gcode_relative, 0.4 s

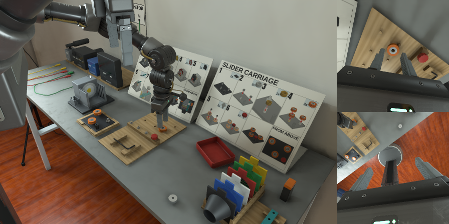R 360 -141 476, 0 0 -100, 0 -100 0, 110. L 566 122 44, 0 0 -100, -74 -67 0, 42. Base. Camera 237 -699 680, 33 77 -55, 92 -40 0

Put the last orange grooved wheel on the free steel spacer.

T2 G91 G1 X0.3 Y0.1 Z-24.5
